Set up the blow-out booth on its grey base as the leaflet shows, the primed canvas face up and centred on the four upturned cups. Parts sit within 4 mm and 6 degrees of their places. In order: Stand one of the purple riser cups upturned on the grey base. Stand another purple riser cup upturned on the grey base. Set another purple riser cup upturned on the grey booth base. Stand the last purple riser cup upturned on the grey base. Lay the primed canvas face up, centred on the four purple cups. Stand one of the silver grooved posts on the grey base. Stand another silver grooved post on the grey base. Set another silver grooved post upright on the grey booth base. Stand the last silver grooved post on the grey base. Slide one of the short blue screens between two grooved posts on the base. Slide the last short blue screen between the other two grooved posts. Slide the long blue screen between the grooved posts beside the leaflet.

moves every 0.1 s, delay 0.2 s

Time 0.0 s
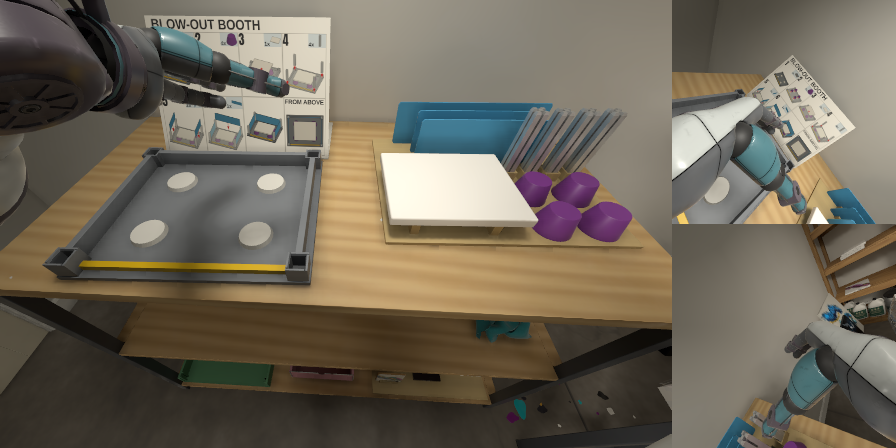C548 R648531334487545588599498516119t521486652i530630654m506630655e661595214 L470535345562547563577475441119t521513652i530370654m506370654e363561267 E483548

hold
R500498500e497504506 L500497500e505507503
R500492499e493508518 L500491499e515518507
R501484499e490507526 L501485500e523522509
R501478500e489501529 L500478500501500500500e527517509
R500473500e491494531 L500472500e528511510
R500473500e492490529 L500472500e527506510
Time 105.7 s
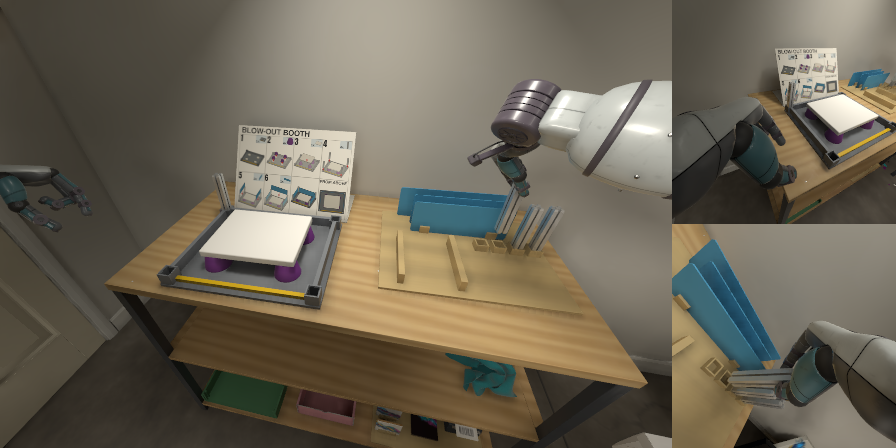C536 R607574394557582495508501600007t521539653i524578655m509555579e655532287 L348586377553583480464500407025t522474654i522410655m509446593e355571268 E491536

R444499494499489500500e486495519
R444501493500489500500e484494519
R444500493500489500500e483495520
R445501492499489500500e482497521
R444500493499489501500t503515495m500501500e480496521
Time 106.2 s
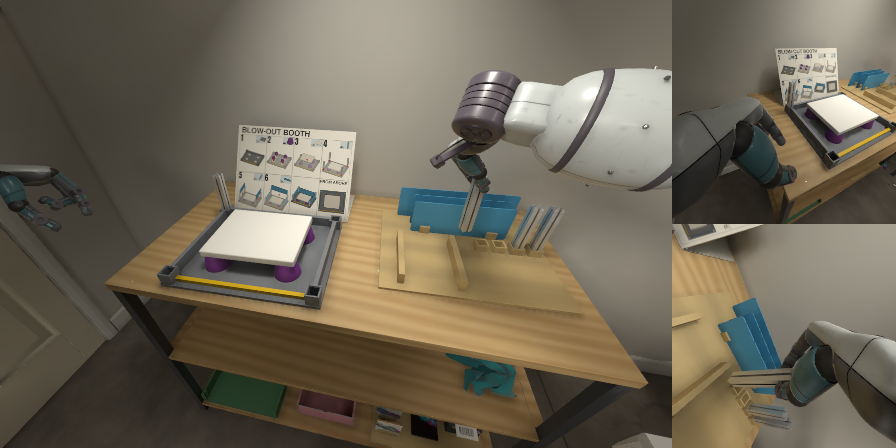C536 R578573391558581506487501599007t521539653i524578655m509555579e647530297 L348586377553583480464500407025t522474654i522410655m509446593e355571268 E491536

R444500493500489501500e479496521
R444500493500489501500e477496522
R445501492500489501500e476496522
R445500492500489501500e475497521
R445499492500489500500e473496522
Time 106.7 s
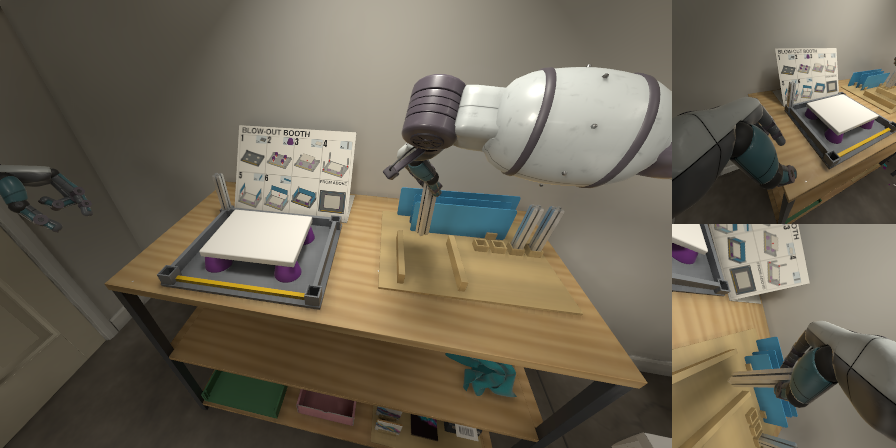C536 R551574388555582516469502595007t522539653i524578655m509556579e635528308 L348586377552583480464500407025t522474654i522410655m509446593e355571268 E491536

R445500492500489500500e470497522
R445500492500489501500e470498521
R445500492500489501500e469497520
R445500491500489500500e467497520
R445499491500488500500e466499519
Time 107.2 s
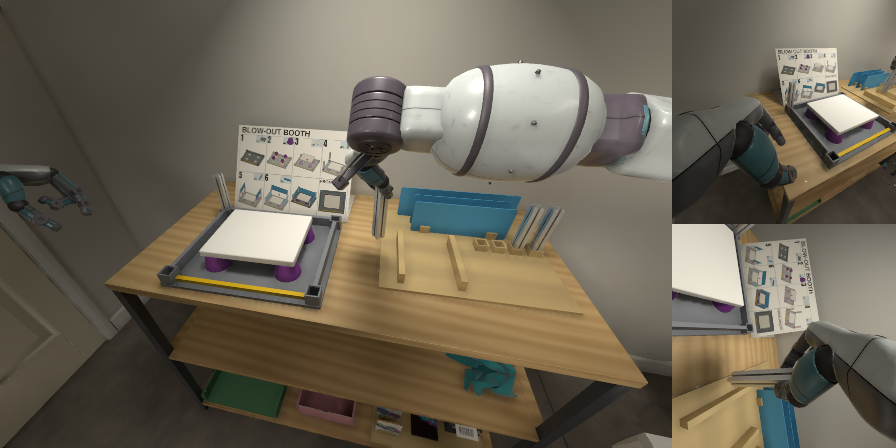C536 R522574384551582527451501587007t522539653i524578655m509556579e620527320 L348586377552583480464500407025t522474654i522410655m509446593e355571268 E491536

R445500492500488501500e467499517
R445499493500489501500e464498517
R445499492500489501500e464498515
R446502491500489500500e464501515
R445496493501489501500e465495512
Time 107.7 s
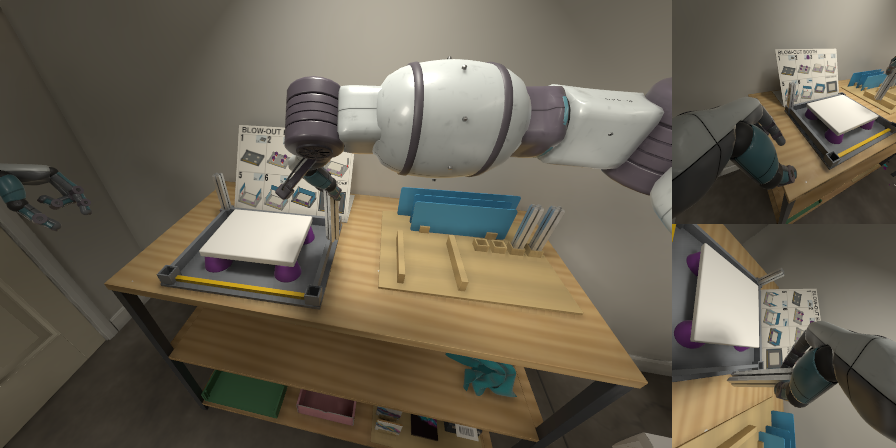C536 R493574380545582536434502576007t522539653i524578655m509556579e601526330 L348587377552583479464499407025t522474654i522410655m509446593e355571268 E491536

R446505490499488500500e462502512
R445496493501488501500e462499510
R446502491500489501500e464502509
R446501492500489501500e462503508
R445499492500488501500e462500506
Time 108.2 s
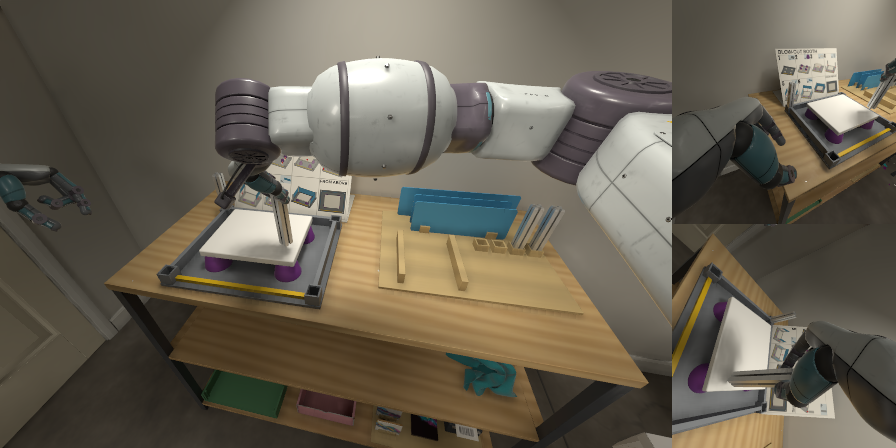C536 R463574376536582545421502561007t522539653i524578655m509556579e580525336 L348586377553583480464500407025t522474654i522410655m509446593e355571268 E491536

R446503491500488500500e462503505
R446499493500488501500e462501503
R446501492500489501500t503515496e462505503 Le500501500
R447502492500489501500e460504501
R446503492500488500500e461506500
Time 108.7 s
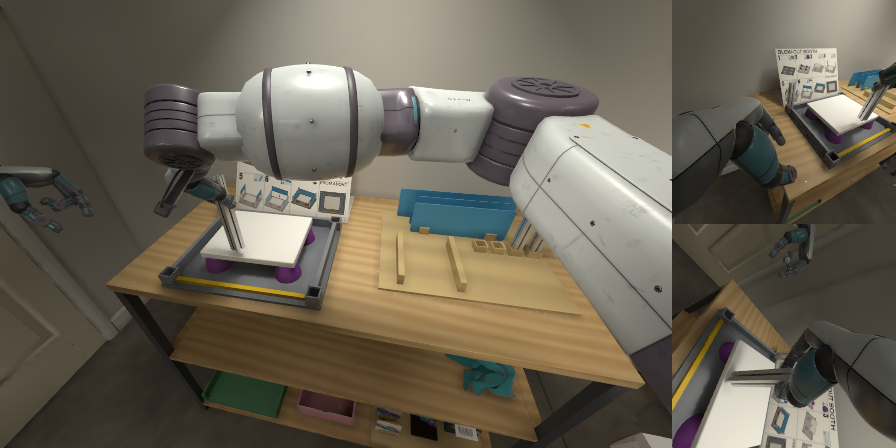C536 R434574373526582551410501543007t522539653i524578655m509556579e559526338 L347587377552583480464500407025t522474654i522410655m509446593e355571268 E491536

R446499494501488501500e462502498
R449506492500489501500e462507497
R452508493500490501500e464507496
R459517494500491501500
R468525496501493501500
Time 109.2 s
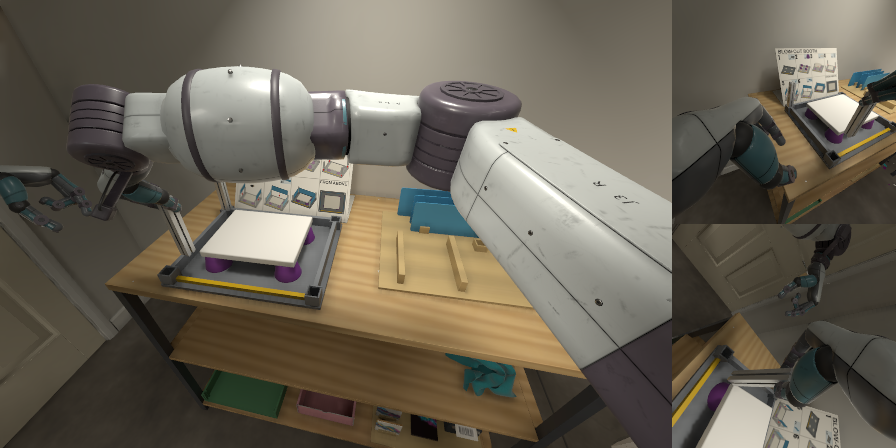C536 R406576369515582555403501525007t522539653i524578655m509556579e537528337 L347586377553583480464500407025t522474654i522410655m509446593e355571268 E491536

R477523499501495501500
R486521499500496501500
R494512499
R499504500
hold
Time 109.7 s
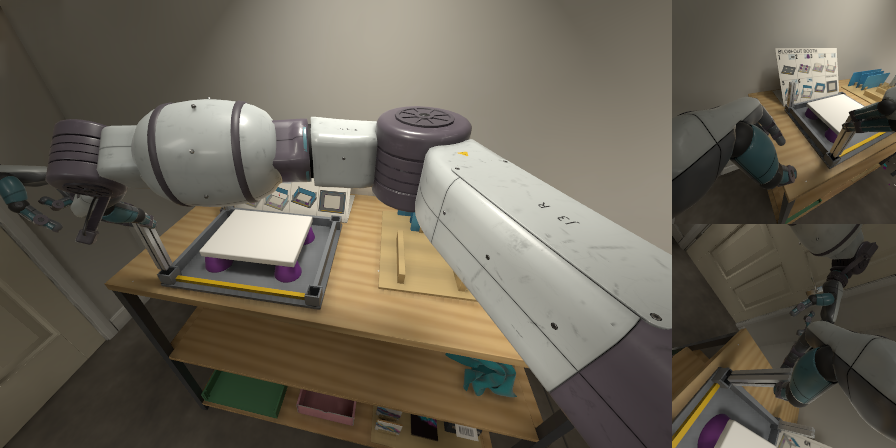C536 R394585367510582556401501517007t522539653i524578655m509556579e529535336 L348586377553583480464500407025t522474654i522410655m509446593e355571268 E491536

hold
R501501500
R502502500
R502504499501499500500
R503505499501499501500
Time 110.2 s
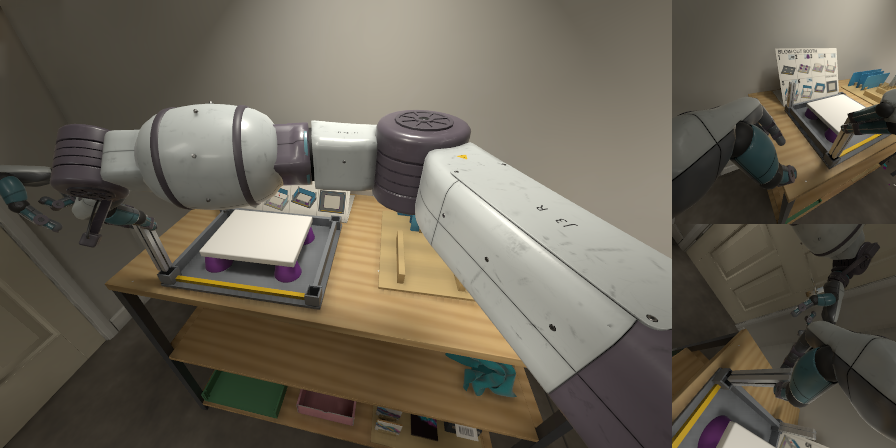C536 R394586367510582556401500516007t522539653i524578655m509556579e530536336 L348586377553583480464500407025t522474654i522410655m509446593e355571268 E491536

R503505499
R502505499
R500505499
R500506500e499500500
R500506500
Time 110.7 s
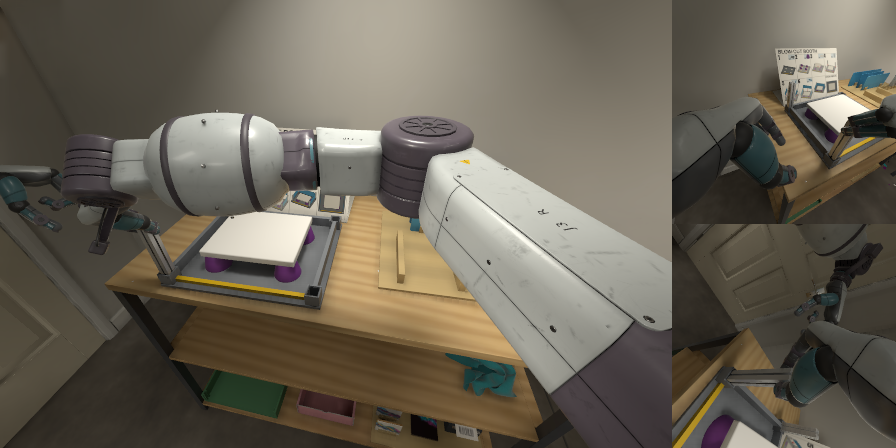C536 R395589367508582557401499516007t522539653i524578655m509556579e531538336 L347586377553583480464500407025t522474654i522410655m509446593e355571268 E491536

R500506500
R500505500
R500505500
R500506500
R500506500
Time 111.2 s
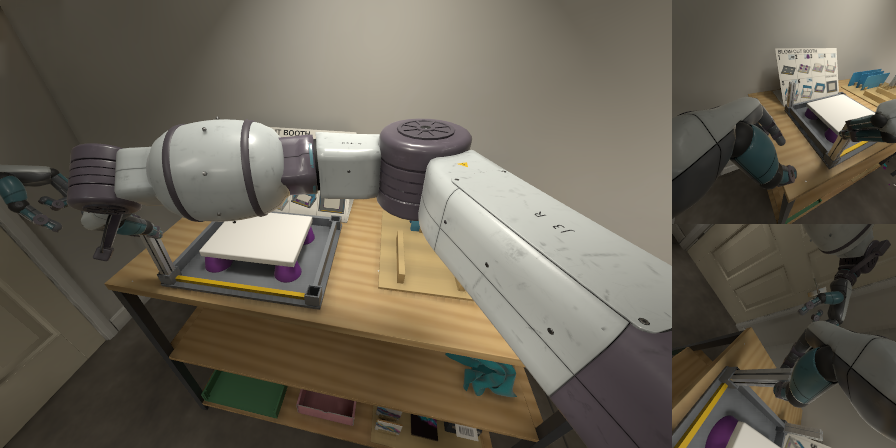C536 R395592367508582557401499516007t522539653i524578655m509556579e531539336 L347586377553583480464500407025t522474654i522410655m509446593e355571268 E491536

R500506500
R500505500
R500506500
R500505500
R500506499
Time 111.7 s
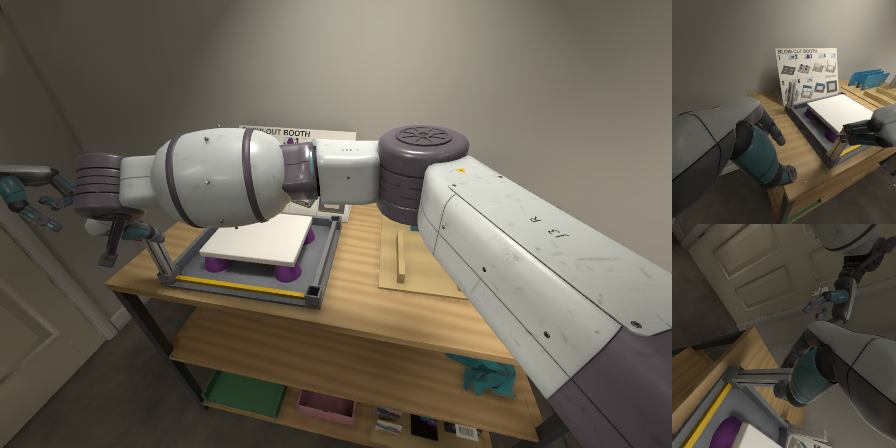C536 R395596367508582557401499516007t522539653i524578655m509556579e531541336 L347586377553583480464500407025t522474654i522410655m509446593e355571268 E491536

R500505500
R500500500
hold
hold
hold
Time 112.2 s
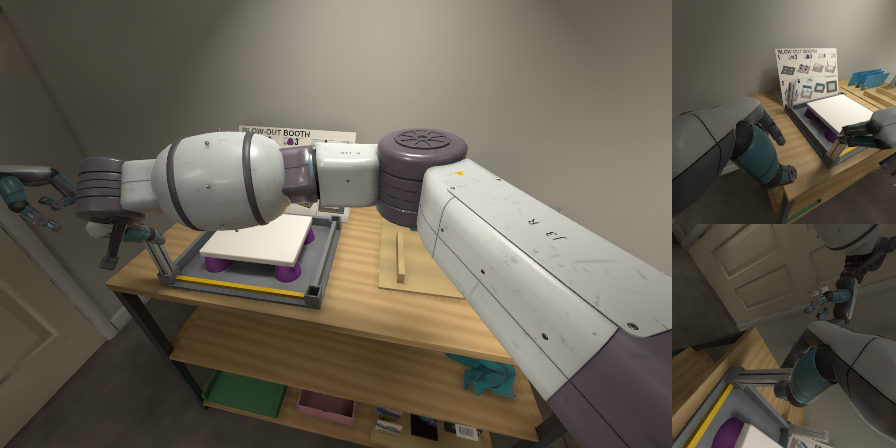C536 R395596367508582557401499516007t522539653i524577655m509556579e531541336 L348586377553583480464500407025t522474654i522410655m509446593e355571268 E491536

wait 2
Rt502514496
Rt501507499i501493498
Rt501500500i500501500
Rt500499500
hold
Rt500499500i500500499
Rt500499500i500501500
Rt500495500i499505500m500500501
Rt500491500i499509500m500499507
Rt500491500i499508500m500500507
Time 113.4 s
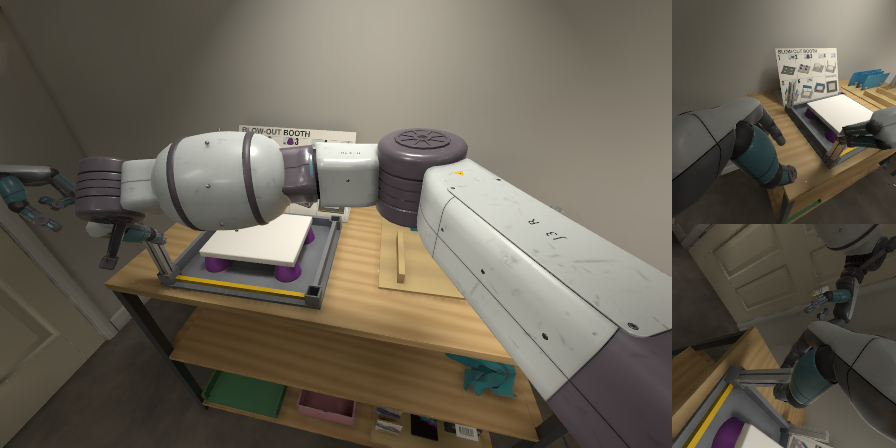C536 R395596367508582557401499516013t522535653i524581655m509556579e531541336 L348586377553583480464500407025t522474654i522410655m509446593e355571268 E491536

Ri499505500m499500507
Rm499500507
Rm500499506
R500494498
R500484493m500500502
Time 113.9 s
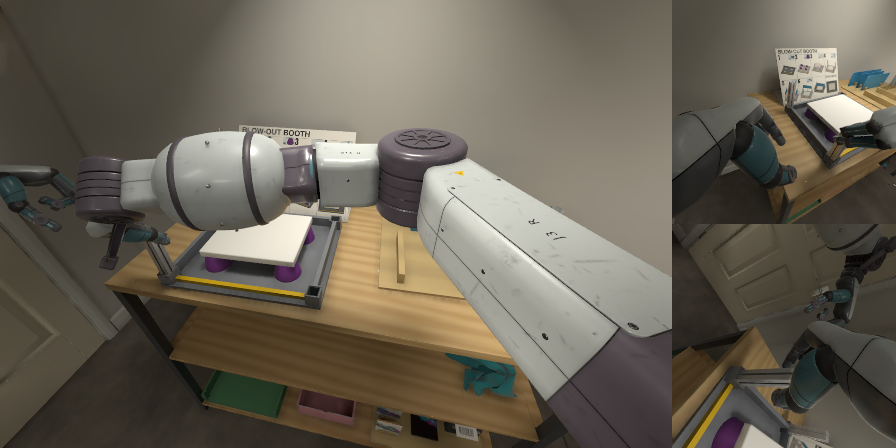C536 R395596367508582557401499516025t522527653i522590655m508554591e531541336 L348586377553583480464500407025t522474654i522410655m509446593e355571268 E491536

R500475489
R501471488500501500500t500501500i500499500
R514474492500503500500t500502500i500498500e509481501
R532480500500507500500t500506499i500494499m500500499e524484504
R548486506500510500500t500502500i500498500m500500501e535487505
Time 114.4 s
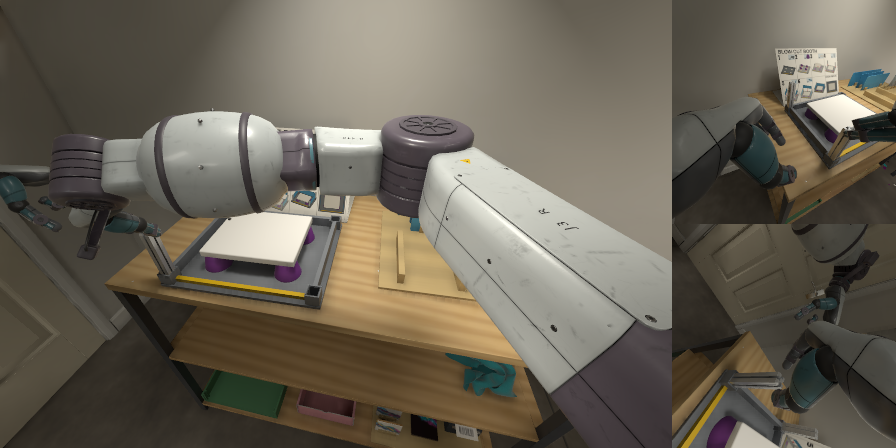C536 R399583363510581557402499518023t522528653i522588655m508554592e533535337 L348587377553583480464500407025t522474654i522410655m509446593e355571268 E491536

R554490508499511499500m500500501
R554488510500511499500t500498500
R554492509500511499500e539492502
R553493509500511499500e541493501
R554495509499511499500e539493499
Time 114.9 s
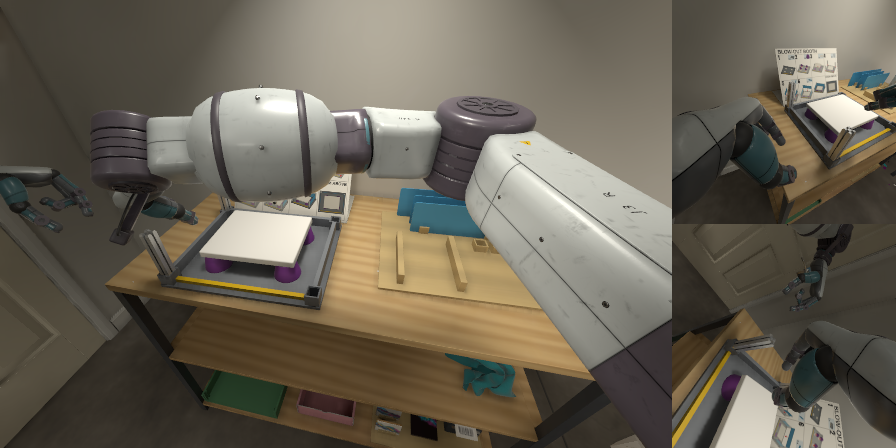C536 R424578366519581555406499535021t522529653i523587655m509554593e553530339 L347587377553583480464500407025t522474654i522410655m509446593e355571268 E491536

R555497510499512499500e540497498
R555498510500512499500e539495496
R555502509499512499500e539498495
R554499510499512499500e538498494
R555503510499512499500e538501493
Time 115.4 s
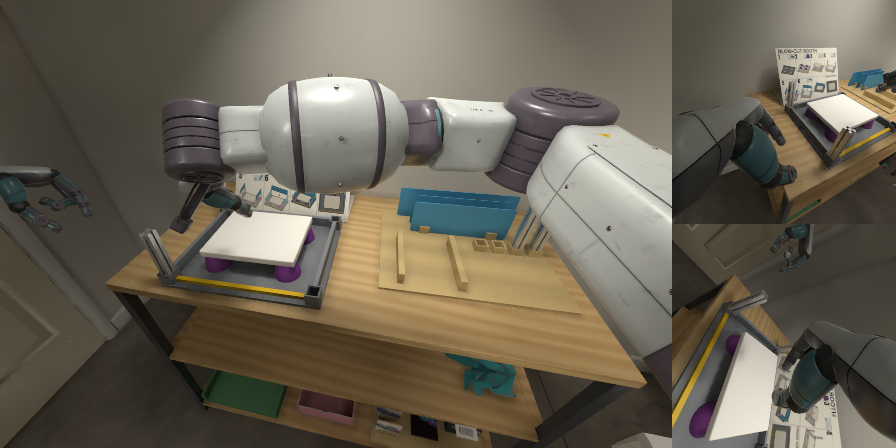C536 R456577371531582549416499555022t522529653i523587655m509554593e574529337 L347587377553583480464500407025t522474654i522410655m509446593e355571268 E491536

R555501510500512499500e539498491
R555499510500512499500e537499490
R555500509499512499500e536501489
R555501510499512499500e538499487
R554499511500512499500
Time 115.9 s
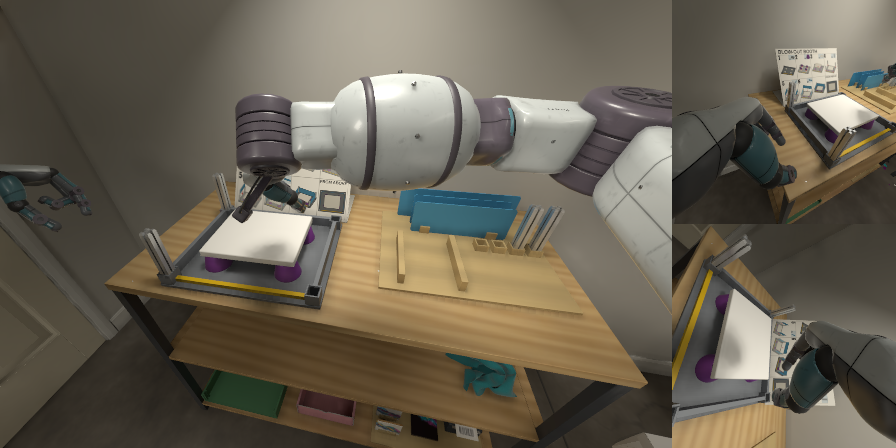C536 R485576376540582541429500571022t522529653i523587655m509554593e595529332 L348586377553583480464500407025t522474654i522410655m509446593e355571268 E491536

R555501510500512499500
R554500509500511499500e534502484
R555500510500511499500e535500482
R555500510499512499500e532500482
R555499510499512500500e531502481
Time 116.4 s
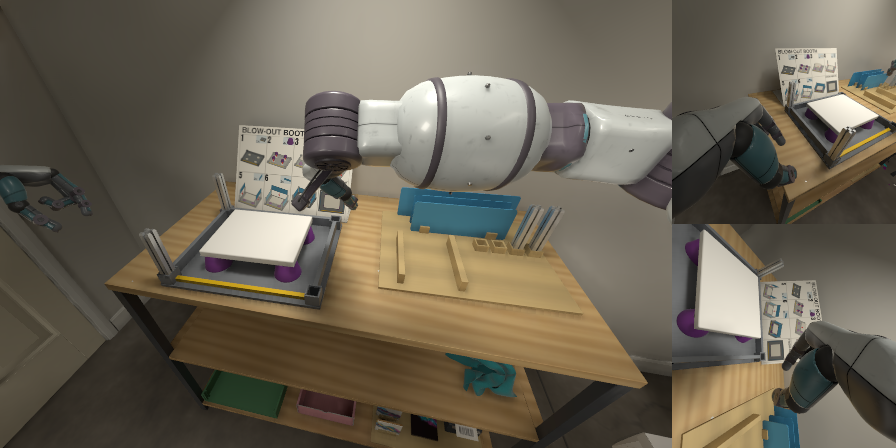C536 R514576380548582532445500584022t522529653i523587655m509554593e615529323 L348586377553583480464500407025t522474654i522410655m509446593e355571268 E491536

R554500510500511500500e530502480
R554500510500511499500e530500479
R554499510500511499500
R555500509500512499500
R555501509500512499500e526505479
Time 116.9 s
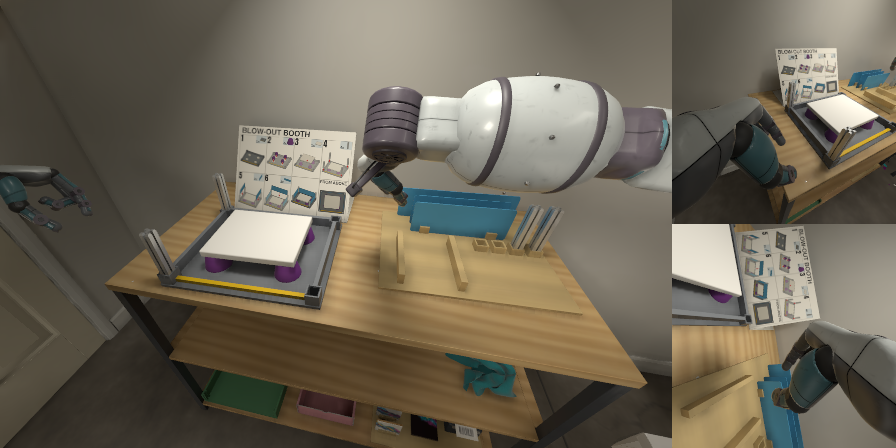C536 R543577385554582520464501593022t522529653i523587655m509554593e631531313 L347587377553583480464500407025t522474654i522410655m509446593e355571268 E491536

R555500511500511499500e523500479
R555499511500511499500e522502479
R554498510500511500500e521503479
R555501509500511500500e520503479
R555500510500511499500e517502481
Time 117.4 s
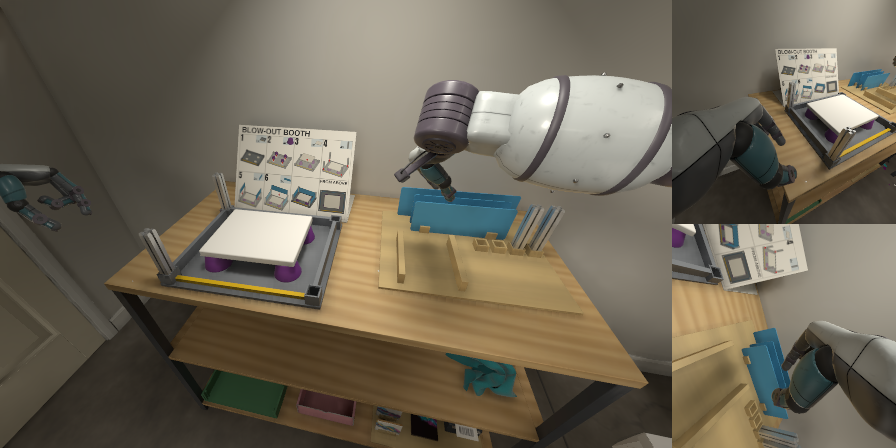C536 R570576389557582510482501598022t522529653i523587655m509554593e644532301 L347586377553583480464500407025t522474654i522410655m509446593e355571268 E491536

R555500510500512499500e516503482
R554502509500511499500e514503483
R552504508500510499500e513504484
R550507507500509500500e513504483
R548512506500508500500e512505484
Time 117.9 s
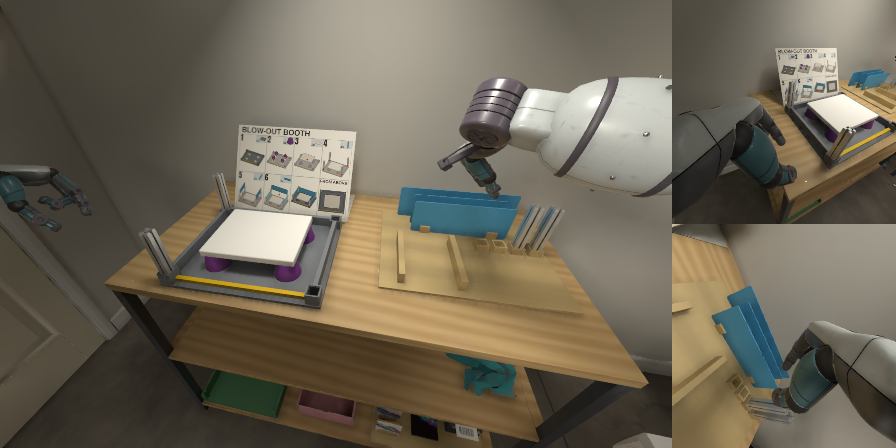C536 R599576394558581498502502600022t522529653i523587655m509554593e652533291 L347586377553583480464500407025t522474654i522410655m509446593e355571268 E491536

R546514505501507499500
R543518503500506499500
R536515503500505500500
R527512502500504500500
R516507501
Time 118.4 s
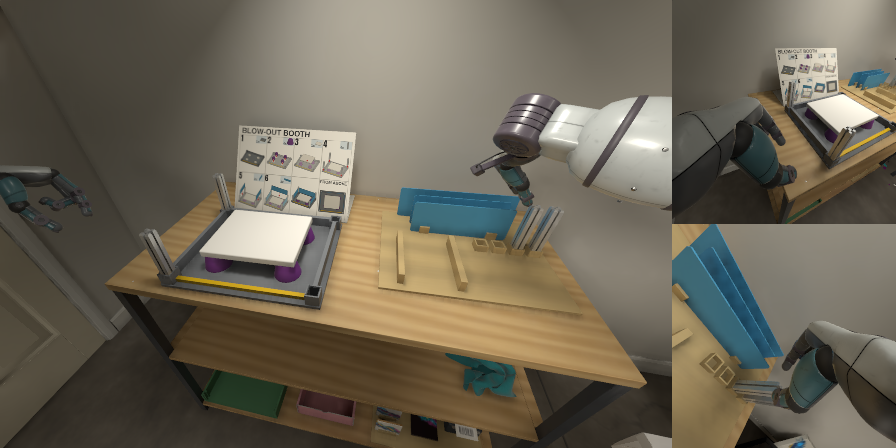C536 R622584396557581490515502599022t522529653i523587655m509554593e657537284 L347586377553583480464500407025t522474654i522410655m509446593e355571268 E491536

R506503500
hold
hold
R501501500
R504508500
R508515499501501500500
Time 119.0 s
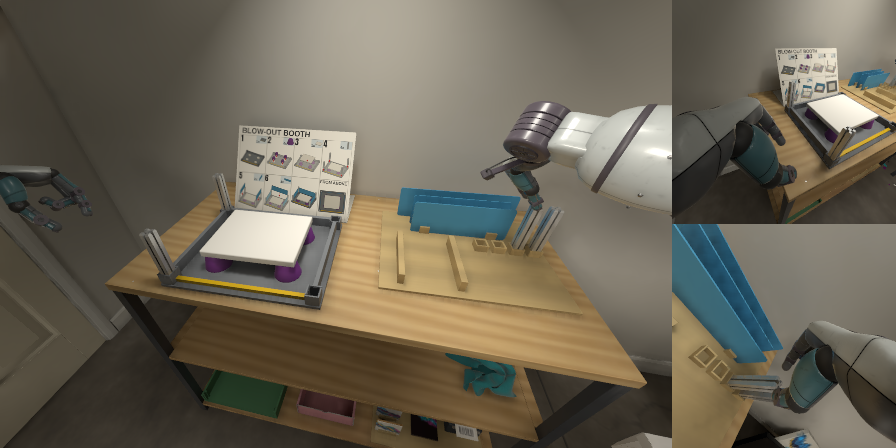C536 R626586396557581489516502599022t522529653i523587655m509554593e658538282 L347586377553583480464500407025t522474654i522410655m509446593e355571268 E491536

R510519499
R510520498t500501500i500498500e503502495
R509517498t500505500i501494500
R508511499t500508500i501491500
R504507499t500510500i501490500
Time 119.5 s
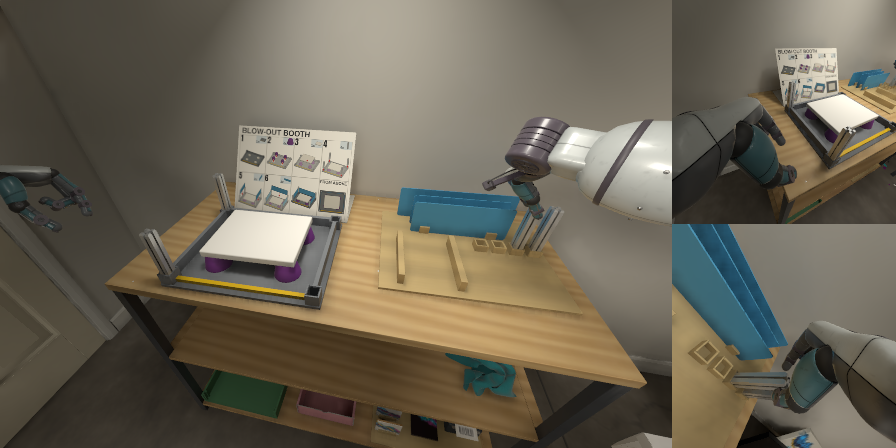C536 R630595395557581489517501598021t522529653i523586655m509554593e660540280 L347587377553583480464500407025t522474654i522410655m509446593e355571268 E491536

Rt500510500i501490500
R500500500t500503501i500499500
Rt501502499i501494498m500500499
Rt501508497i502488496m500499496
Rt501513495i502484494
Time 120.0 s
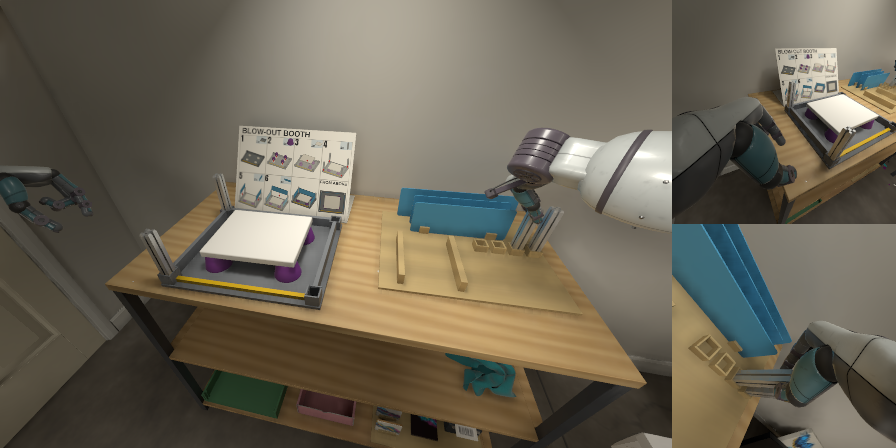C536 R632597395557581489517501599009t521537654i524578655m509554593e660540279 L348587377553583480464500407025t522474654i522410655m509446593e355571268 E491536

Ri502486496m500500496
Rt501516496i502485496m500500496
Rm500500496
Rm500500496
R500498500m500500496
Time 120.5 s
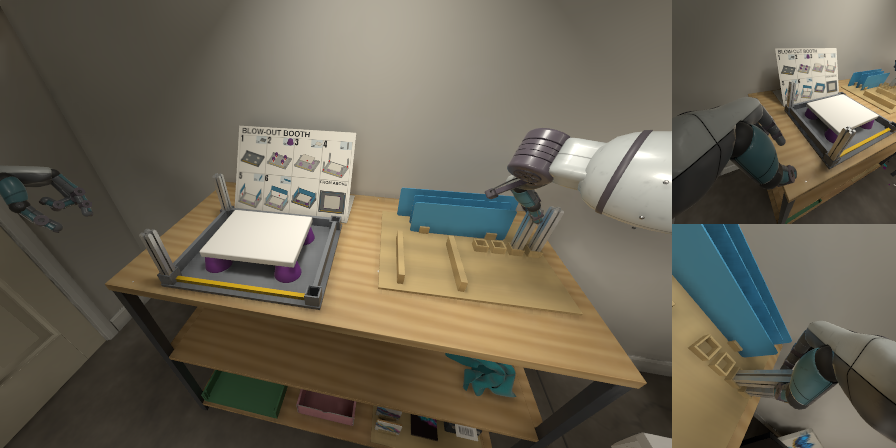C536 R632597395557581489517501599007t522537653i524576655m509554587e660540279 L347587377553583480464500407025t522474654i522410655m509446593e355571268 E491536

R500490500
R500480500m500500496
R498472499
R495467499500499500500
R488460499499496500500t502515496m500502498
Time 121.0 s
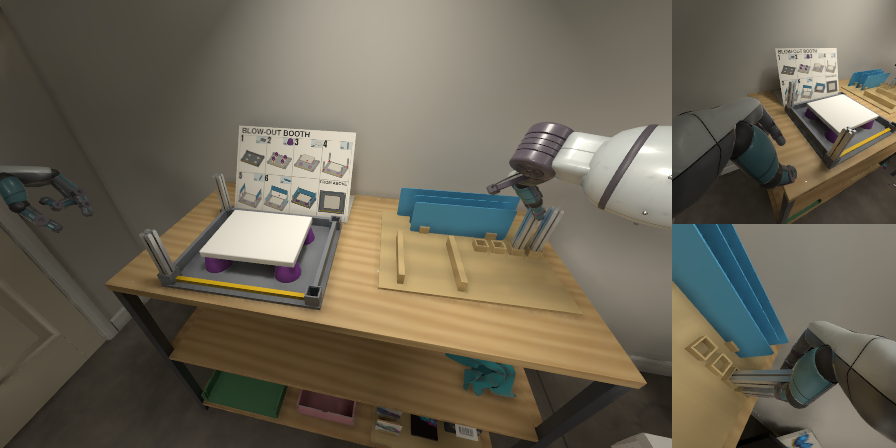C536 R632590395557581490517501599007t521537653i524576655m509554580e660539279 L347587377553583480464500407025t522474654i522410655m509446593e355571268 E491536

R478457499499493500500e498486504
R462469502500488500500
R450486506500484500500
R444497508500481500500
R444500509500481500500e491497514
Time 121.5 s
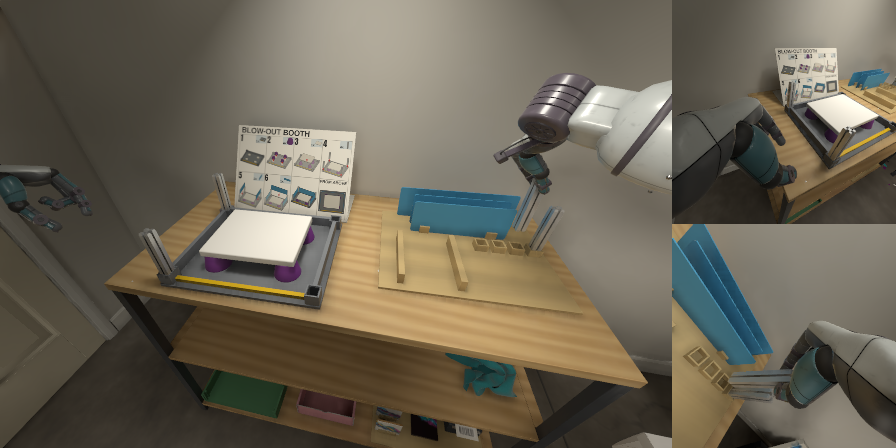C536 R620573396558581497503501600008t521537653i524576655m509556579e658534282 L348586377553583480464500407025t522474654i522410655m509446593e355571268 E491536

R444501508500481501500e489496516
R444500508500481501500e489495516
R444501507499480501500
R444499509500480501500
R444500509500481501500
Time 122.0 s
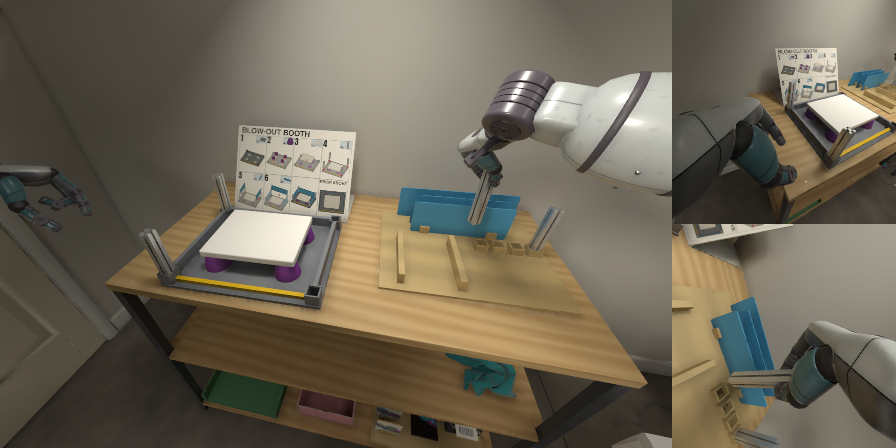C536 R590573401556581517469501595008t521537653i524576655m509556579e652532291 L348586377552583480464500407025t522474654i522410655m509446593e355571268 E491536

R445501510500481501500e483498520
R445501510500480501500e482497520
R445500511500480501500e483499519
R446501512500480501500e481500520
R446499514501481501500e480499520
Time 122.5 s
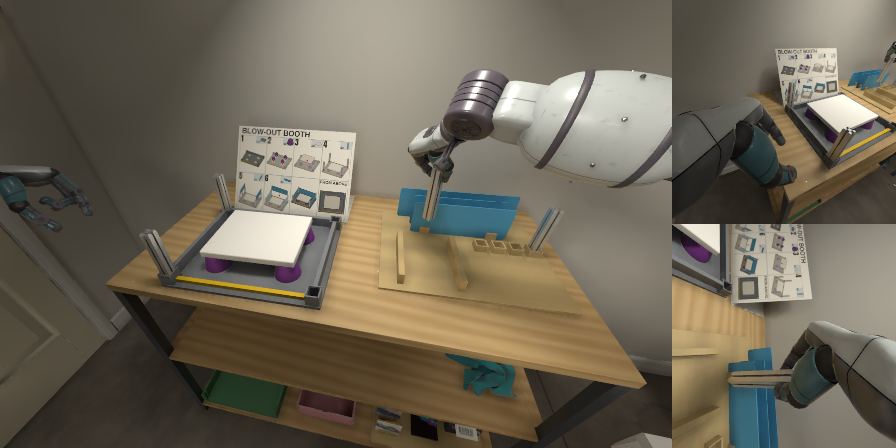C536 R557574407545582536435502576008t521537653i524576655m509556579e643532302 L347586377552583480464500407025t522474654i522410655m509446593e355571268 E491536

R447499516501481501500e476498522
R447501516500480501500e475501522
R447500517500480501500e472501523
R447501517500481501500e470502523
R448503517501481501500e470504522
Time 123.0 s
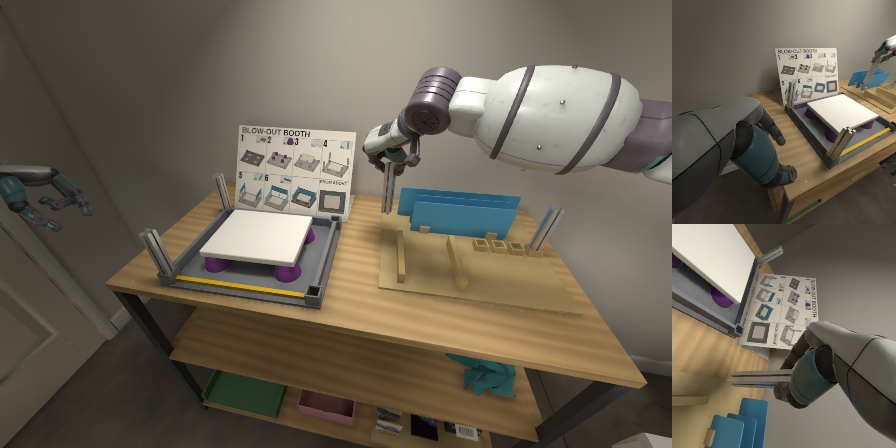C536 R531573415531582548415501552008t521537653i524576655m509556578e630532314 L347586377552583480464500407025t522474654i522410655m509446593e355571268 E491536

R450505516501482501500e469504521
R459516513500484501500e474509517
R467522511501487501500
R480527507501492501500
R489523504500495501500
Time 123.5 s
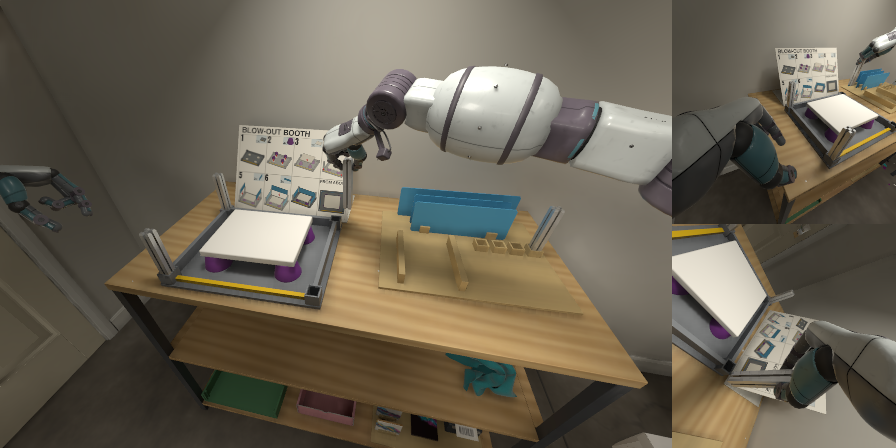C536 R506577423514582555403501523008t521537653i524576655m509556578e615535324 L348586377553583480464500407025t522474654i522410655m509446593e355571268 E491536

R495512502
hold
hold
R501500499
hold
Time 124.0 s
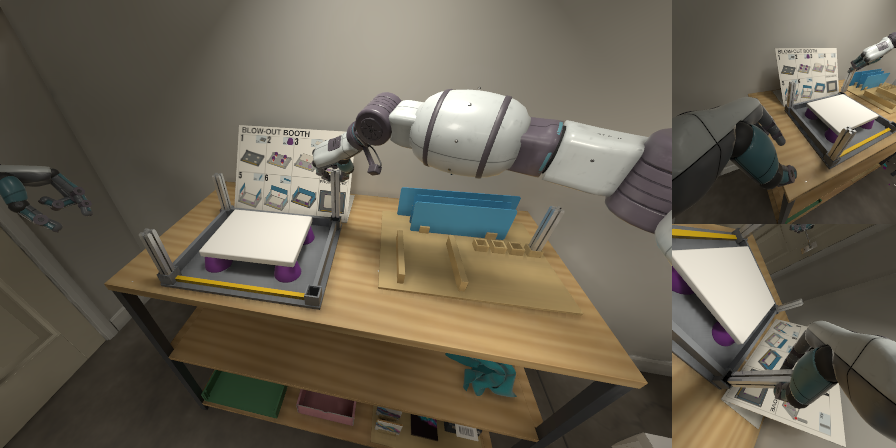C536 R501585424509582556401500517008t521537653i524576655m509556578e613538325 L347586377553583480464500407025t522474654i522410655m509446593e355571268 E491536

R500503500
R500505500500501501500
R500506499
R501505499500501501500
R500505500
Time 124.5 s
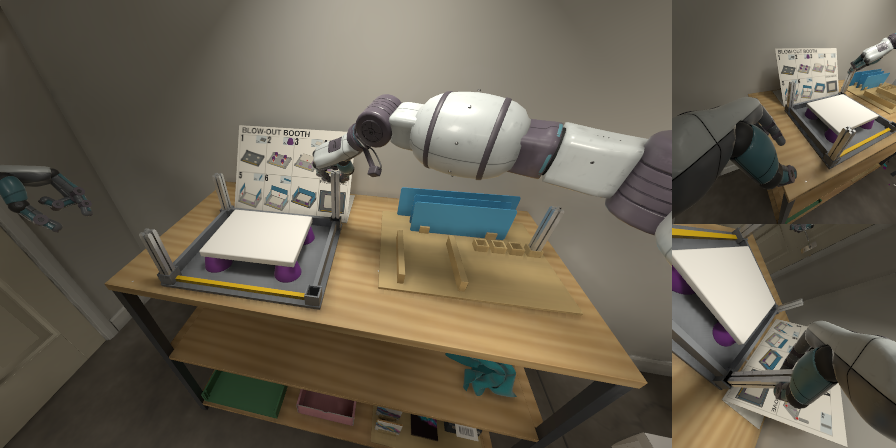C536 R501587424509582556402499518008t521537653i524576655m509556578e613539325 L348586377553583480464500407025t522474654i522410655m509446593e355571268 E491536

R500506500
R500506500
R500505500
R500505500
R500506500
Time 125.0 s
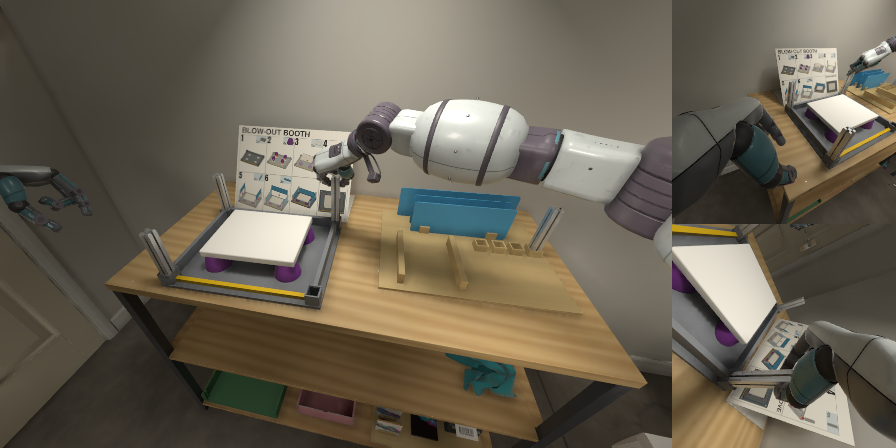C536 R501590424509582556402498518008t521537653i524576655m509556578e613541325 L348586377553583480464500407025t522474654i522410655m509446593e355571268 E491536

R500506500e500499500
R500506500
R500505499
R500505499
R500505500
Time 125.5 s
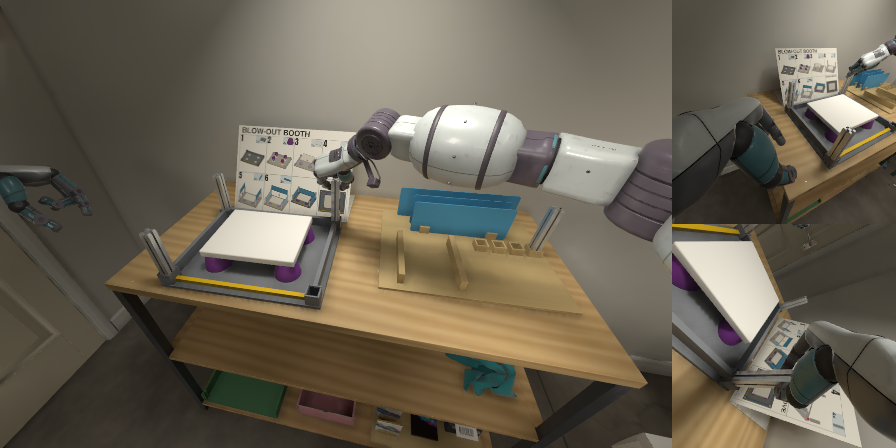C536 R501593424509582556402498518008t521537653i524576655m509556578e613542325 L348586377553583480464500407025t522474654i522410655m509446593e355571268 E491536

R500506500
R500506500
R500506500
R500505500
hold
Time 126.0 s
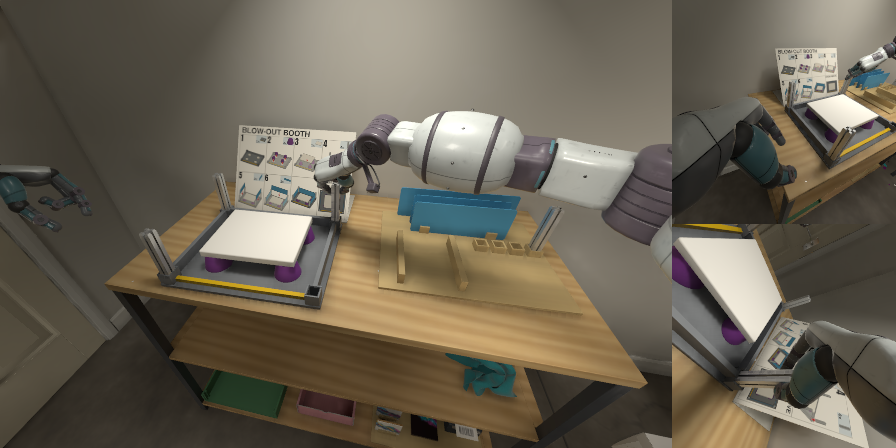C536 R501596424509582556402498518008t521537653i524576655m509556578e613543325 L347586377553583480464500407025t522474654i522410655m509446593e355571268 E491536

R500500501
hold
hold
hold
Rt503515496
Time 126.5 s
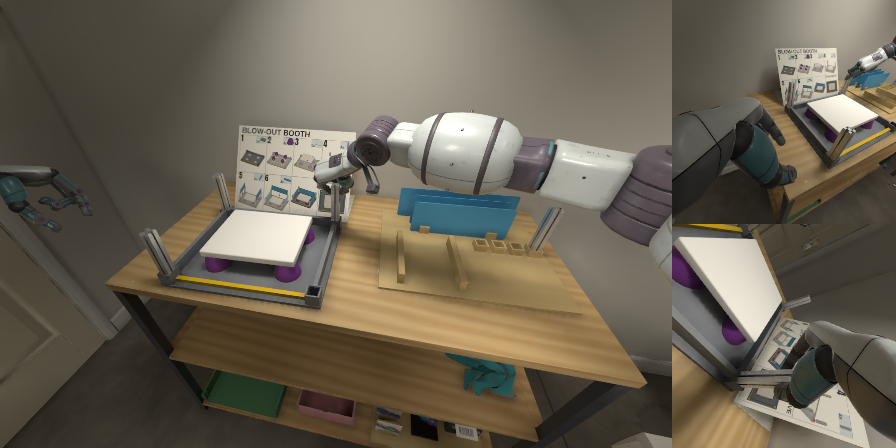C536 R501596424509582556402498518008t521537653i524576655m509556578e613543325 L348586377553583480464500407025t522474654i522410655m509446593e355571268 E491536

hold
Rt503511497i502488496
R501501500t501504499i501496499
Rt499500500i500501500
Rt500499500
Rt500499500
Rt500499500i500500499
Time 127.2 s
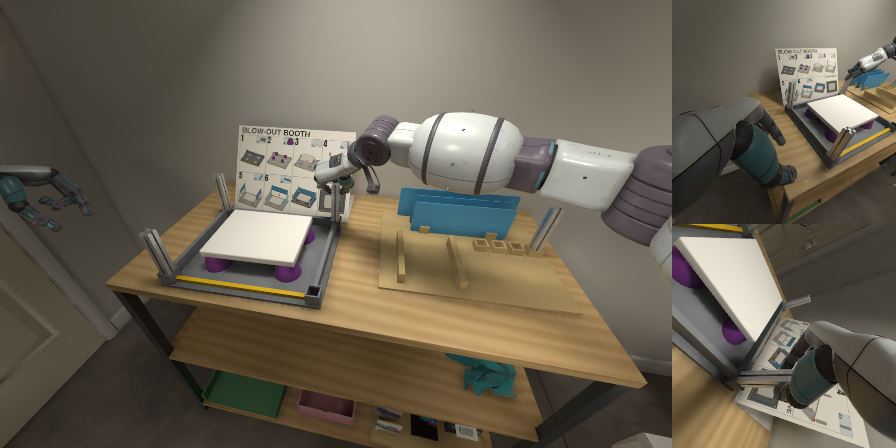C536 R501596424509582556402498518011t521536653i524578655m509556578e613543325 L347586377553583480464500407025t522474654i522410655m509446593e355571268 E491536

Rt500497500i499503500
Rt500493500i498509500m500498503
Rt500491500i498511500m500499504
Ri499508499m500499509
Rm500499509
